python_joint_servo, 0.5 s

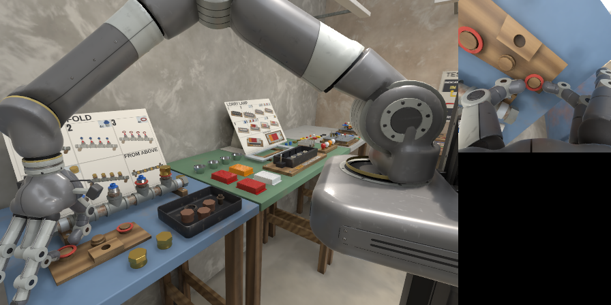R joints -11 50 26 84 -42 60 -80, 614 303 874, 0 0 -100, -33 95 0, 30, tips 0 -29 158, 30 118 163, 0 24 160, -30 119 162. Torso joints 758. Base. Camera 119 510 1199, 45 -85 -27, -88 -47 -1
arm.servo_j([-0.199, 0.870, 0.456, 1.473, -0.728, 1.054, -1.394])
arm.gripper.move(0.030)
arm.move_thumb(0.000, -0.029, 0.158)
arm.move_index(0.030, 0.118, 0.163)
arm.move_middle(0.000, 0.024, 0.160)
arm.move_ring(-0.030, 0.119, 0.162)
torso.move(0.758)
base.move(0.000, 0.000, 0.000)

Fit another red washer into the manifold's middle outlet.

arm.servo_j([-0.197, 0.850, 0.461, 1.473, -0.725, 1.078, -1.407])
arm.gripper.move(0.015)
arm.move_thumb(0.000, -0.027, 0.157)
arm.move_index(0.030, 0.113, 0.166)
arm.move_middle(0.000, 0.021, 0.159)
arm.move_ring(-0.030, 0.115, 0.165)
